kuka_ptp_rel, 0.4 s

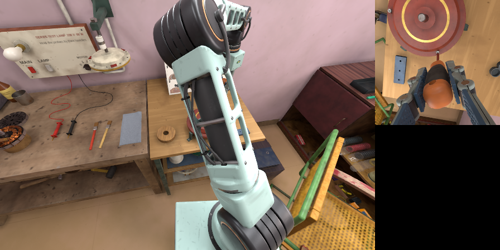R joints -34 42 -62 86 38 75 22, 558 -49 226, -1 0 -100, 81 58 -1, 31. Torso joints 418. Base. Camera -4 132 668, 62 -2 -78, -4 -100 0

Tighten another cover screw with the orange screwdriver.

PTP_REL {A1 5.80, A2 -5.07, A3 11.20, A4 0.14, A5 -8.21, A6 -3.54, A7 -45.60}
GRIP(1.2)
